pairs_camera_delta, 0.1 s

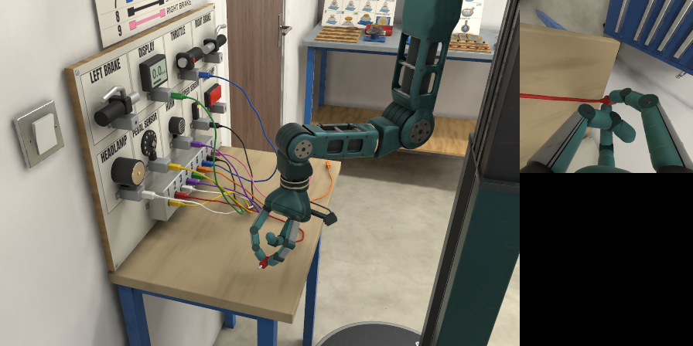R 19 173 946, -36 93 -11, -45 -27 -85, 21, tips 0 28 104, 12 7 150, -12 7 150. Base. Camera 1511, 0 -87 -50

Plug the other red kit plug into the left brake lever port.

position x=-5 y=-42 z=-24 rotation rx=-5.4 ry=+7.4 rz=+2.1 grip=-15 thumb thumb_x=+0 thumb_y=+0 thumb_z=+0 index index_x=-13 index_y=-8 index_z=-8 middle middle_x=+12 middle_y=-8 middle_z=-8 | base forward=+0 left=+0 turn_left=+0.0
